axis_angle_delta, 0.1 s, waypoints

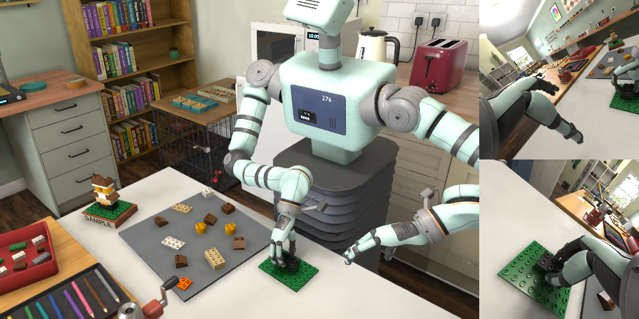R 437 134 37, 1 20 -98, 100 -2 1, 27, tips 13 18 105, 18 58 105, 3 58 105. L 465 357 200, 10 -39 -91, -82 48 -30, 81, tips 13 10 103, 18 -89 104, 3 -90 105. Base. Camera 1036 581 739, -62 -62 -48, -69 72 -5

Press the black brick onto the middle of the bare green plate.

right position: -0.2 0.5 -0.5; rotation: 0.92 0.38 0.10 0.2; gripper: 1.3; thumb: 0.1 1.1 -0.2; index: 0.0 -0.7 -0.2; middle: 0.0 -0.4 -0.1
left position: 0.1 0.0 -0.1; rotation: 0.02 0.99 0.13 0.4; thumb: 0.0 0.0 0.0; index: 0.0 0.0 0.0; middle: 0.0 0.0 0.0
base: 0.1 0.1 0.0
